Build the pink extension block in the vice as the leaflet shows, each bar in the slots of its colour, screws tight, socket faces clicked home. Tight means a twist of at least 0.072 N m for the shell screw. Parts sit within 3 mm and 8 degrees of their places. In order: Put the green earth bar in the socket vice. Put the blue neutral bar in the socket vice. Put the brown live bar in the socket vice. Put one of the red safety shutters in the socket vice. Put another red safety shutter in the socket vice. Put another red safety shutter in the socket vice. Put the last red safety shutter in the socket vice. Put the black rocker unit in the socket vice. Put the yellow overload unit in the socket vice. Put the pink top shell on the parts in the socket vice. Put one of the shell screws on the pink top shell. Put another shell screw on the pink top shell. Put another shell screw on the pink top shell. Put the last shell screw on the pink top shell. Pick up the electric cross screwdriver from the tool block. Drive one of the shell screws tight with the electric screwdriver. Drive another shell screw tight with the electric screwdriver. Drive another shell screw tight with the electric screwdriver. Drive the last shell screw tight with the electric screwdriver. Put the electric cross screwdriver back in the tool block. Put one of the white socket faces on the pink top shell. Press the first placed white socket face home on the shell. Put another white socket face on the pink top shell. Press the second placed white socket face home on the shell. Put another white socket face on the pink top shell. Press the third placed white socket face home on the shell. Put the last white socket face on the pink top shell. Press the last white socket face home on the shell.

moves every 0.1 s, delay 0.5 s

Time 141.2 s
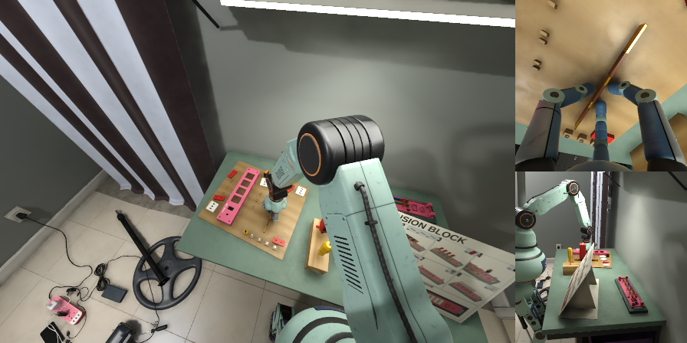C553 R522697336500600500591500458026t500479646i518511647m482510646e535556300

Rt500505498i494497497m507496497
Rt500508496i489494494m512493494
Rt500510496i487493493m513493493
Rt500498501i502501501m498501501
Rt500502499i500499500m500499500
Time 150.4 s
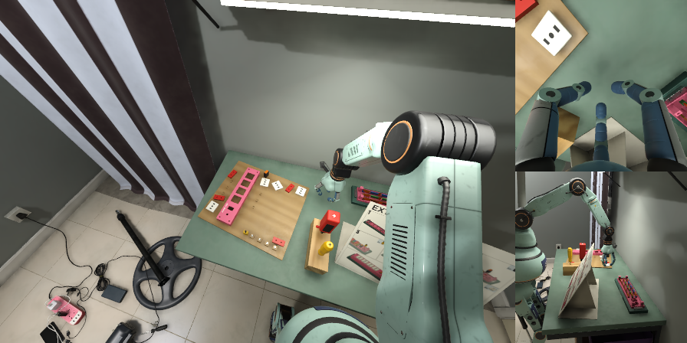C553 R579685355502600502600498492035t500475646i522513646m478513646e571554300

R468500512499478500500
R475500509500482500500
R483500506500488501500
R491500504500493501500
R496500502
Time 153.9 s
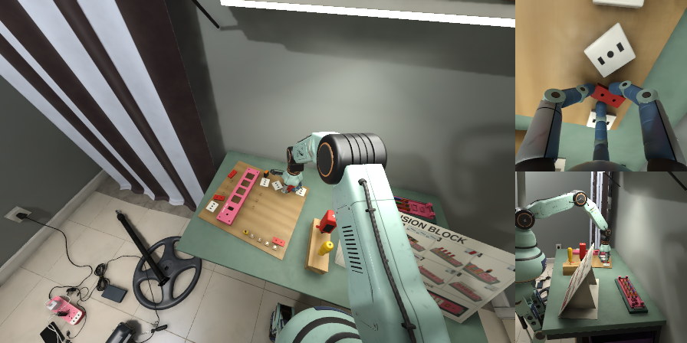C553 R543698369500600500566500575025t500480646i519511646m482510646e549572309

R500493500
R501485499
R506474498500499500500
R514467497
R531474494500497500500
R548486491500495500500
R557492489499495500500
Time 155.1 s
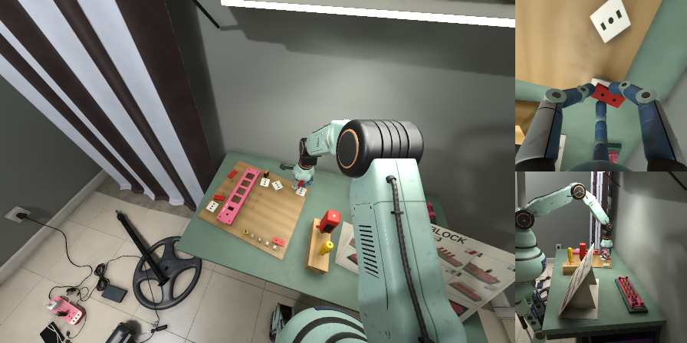C553 R555684366500600501563499578024t500481646i519511647m482510646e557560304

R560497488499495500500
R560497488500495499500
R561497487500494499500i494498498m506498498
R561498488500494499500
R560499488500495499500
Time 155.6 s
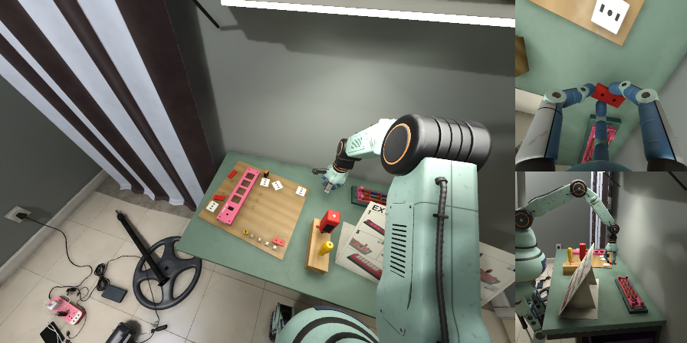C553 R588681360500600501554499584024t500481646i519511647m482510646e575556300

R560499488500495499500
R559499488500494499500
R560500488500494499500
R559500488500495499500
R555500489500495499500
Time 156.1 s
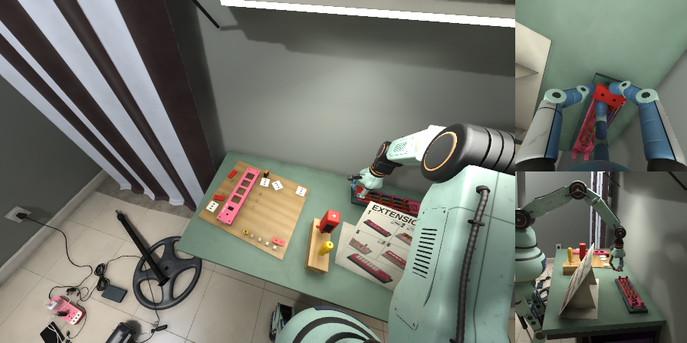C553 R621680353500600501545500589024t500481646i519511647m482510646e592558295

R547501490500496499500
R537502492500497500500
R525508495500498500500
R513514498500499499500
R506515499
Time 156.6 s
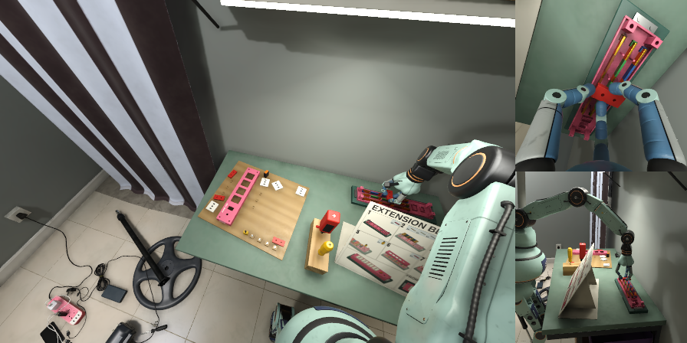C553 R653679347500600501535500594024t500481646i519511647m482511646e608568290

R501511500
R500506500
hold
hold
hold
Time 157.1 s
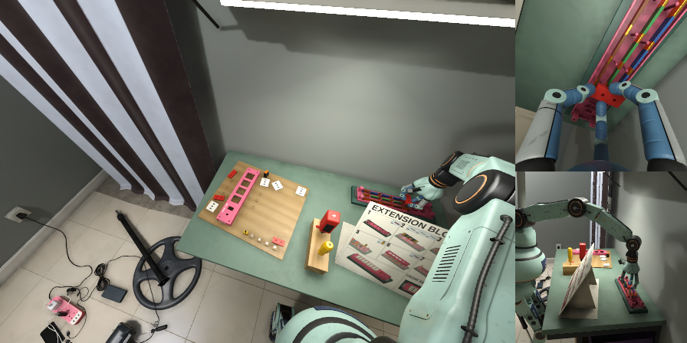C553 R671683343499600500530500595024t500481646i519511647m482511646e617580287

hold
hold
Ri493498497
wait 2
R501503500502500501500
R502506500503500502500
R501507500502500502500
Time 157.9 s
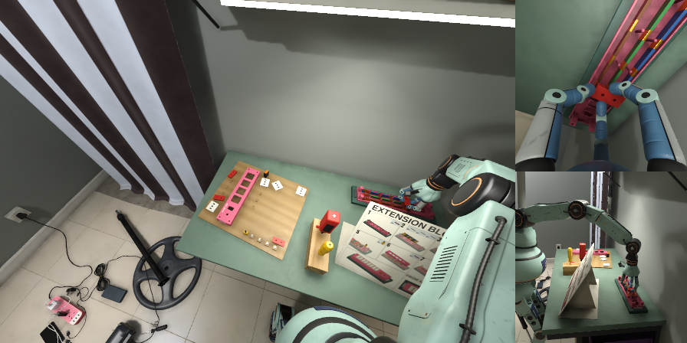C553 R671686343500600500530499595024t500481646i519511647m482511646e618582288

R500507501
R500506501
R500504500
hold
hold
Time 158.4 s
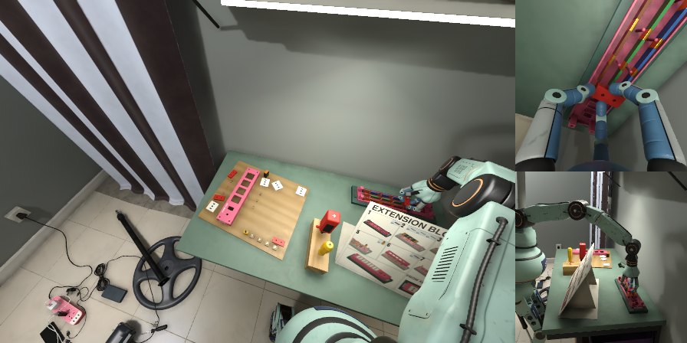C553 R672687343499600503530498595024t500481646i518511646m482510647e619582287

hold
hold
hold
hold
hold
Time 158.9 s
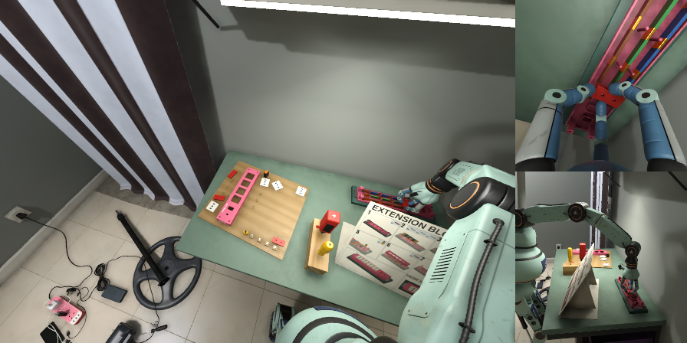C553 R671689343498600503530497595024t500481646i518511646m482510647e619585287

Rt500501500i497499499m503499499
Rt500501500i499500500m501500500
Rt500498500i502501500m498501500
Rt500496500i504502500m496502500
Rt500493500i505503500m495503500
Ri504502500m497502500
Ri501500500
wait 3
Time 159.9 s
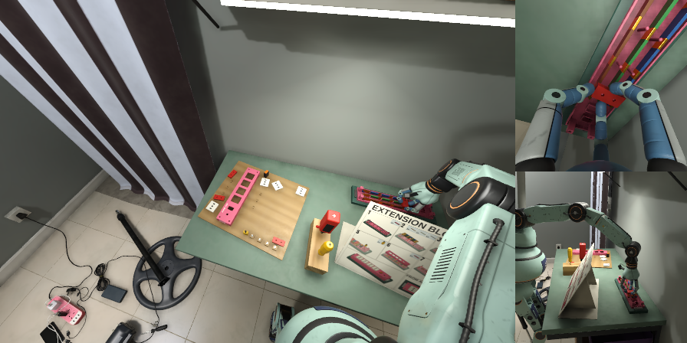C553 R671689343498600503530497595028t500479647i520512646m480511647e619585287

R500493500
R498486500
R491482502500498500500
R481484504500496500500
R466490507500492500500
R452497509500489500500
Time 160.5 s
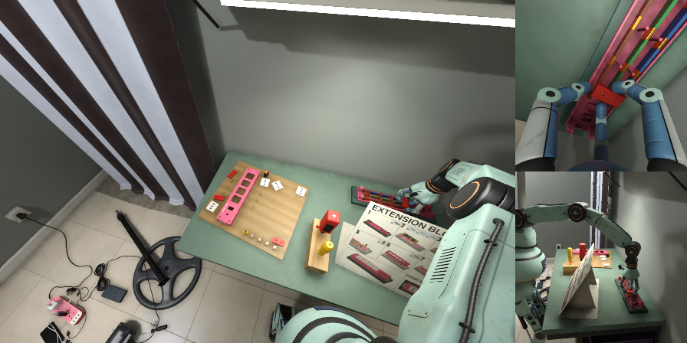C553 R671689343498600503530498595036t500474647i523513646m477513647e619584287

R442500510500487500500
R439500511500486500500
R438500511499486500500
R438500511499486500500
R438500512500486500500
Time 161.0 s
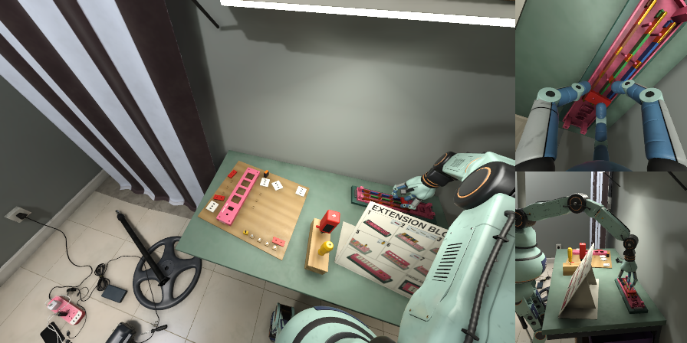C553 R660682346498600504521497598036t500474647i522513646m477513647e614574288

R439500512500486500500
R438500511500486500500
R437500510500485500500
R438500509500486500500
R437500509500486500500
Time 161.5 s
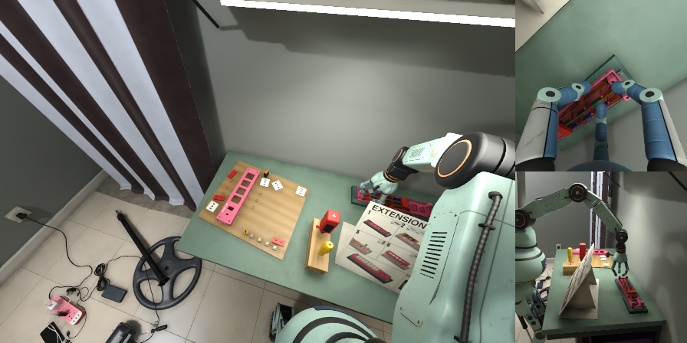C553 R627682351498600503495497600036t500474647i522513646m477513647e598561294

R438500508500486500500
R437500506499486500500
R438500505499486500500
R436500504500485501500i501500500
R436500503500485501500
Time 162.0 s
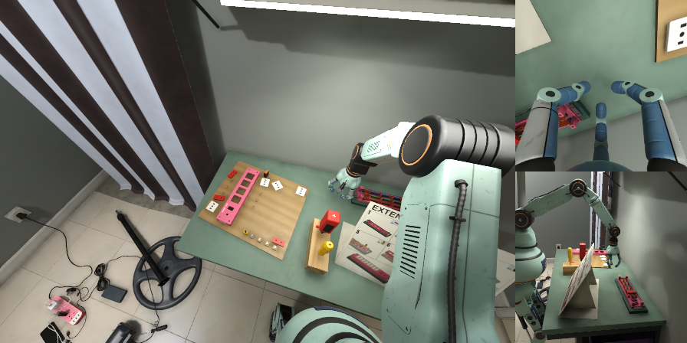C553 R593682357499600502469497595036t500474647i522513646m477513647e580555298

R438500502500486500500
R437501502500486500500
R437501501500486500500
R436501500500486500500
R437501498500486500500
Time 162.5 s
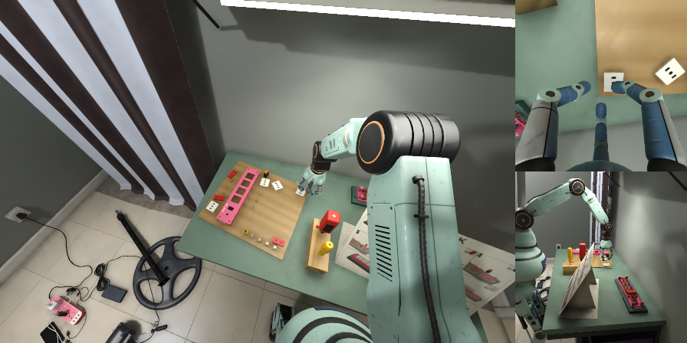C553 R559682360499600502444498583036t500474647i523513646m477513647e561554301

R436500497500486501500
R438500497500486501500
R437501497500486500500
R437501497500485500500
R437501496500486500500
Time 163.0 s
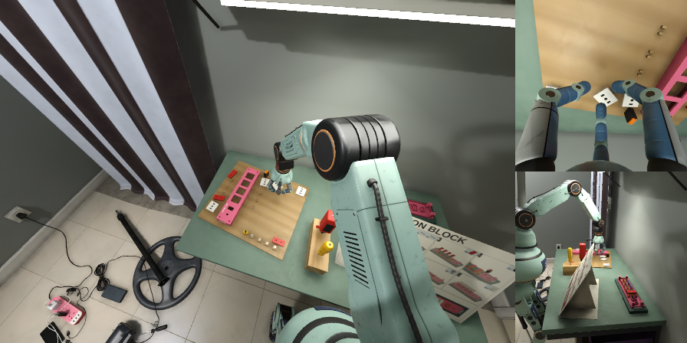C553 R524683360500600501425499566037t500474647i523513646m477513647e542556301

R438500496500486501500
R441500497500487501500
R449501498500488500500
R457501498500490500500
R468502498500493501500
